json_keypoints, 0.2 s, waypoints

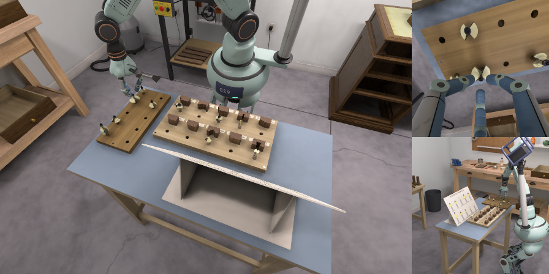R 338 -341 70, 0 0 -100, 72 -70 0, 24, tips 0 -20 146, 17 10 146, -17 10 147. Base. Camera 845 191 612, -57 -23 -79, -36 93 -1
{"arm": {"points": [338.1, -340.2, 190.1, 322.6, -325.4, 70.0, 353.9, -356.0, 70.2], "thumb": [0.0, -19.7, 146.4], "index": [17.3, 10.1, 146.4], "middle": [-17.3, 9.9, 146.8]}, "base": [0.0, 0.0, 0.000]}

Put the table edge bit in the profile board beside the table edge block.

{"arm": {"points": [338.9, -340.7, 169.7, 323.6, -325.1, 49.7, 354.8, -356.1, 49.8], "thumb": [0.0, -19.8, 146.8], "index": [17.2, 10.1, 146.6], "middle": [-17.0, 10.3, 147.0]}, "base": [-0.2, 0.4, 0.000]}
